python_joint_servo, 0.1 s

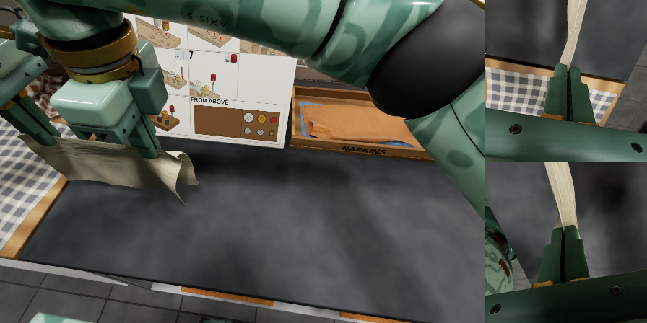R joints 114 -19 -75 79 142 -130 56, 383 167 148, -1 1 -100, 100 0 -1, 2. L joints 106 76 -63 132 163 -141 23, 383 323 149, 0 0 -100, -100 0 0, 2. Torso joints 183. Base. Head 8 54. Camera 211 11 384, 58 9 -81, 15 -99 0
right.servo_j([1.990, -0.328, -1.307, 1.379, 2.485, -2.263, 0.986])
right.gripper.move(0.002)
left.servo_j([1.843, 1.328, -1.097, 2.299, 2.845, -2.461, 0.406])
left.gripper.move(0.002)
torso.move(0.183)
base.move(0.000, 0.000, 0.000)
head.move(0.148, 0.949)

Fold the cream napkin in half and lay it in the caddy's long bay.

right.servo_j([2.015, -0.327, -1.299, 1.363, 2.515, -2.274, 0.984])
right.gripper.move(0.000)
left.servo_j([1.990, 1.330, -1.226, 2.283, 2.867, -2.447, 0.390])
left.gripper.move(0.000)
torso.move(0.184)
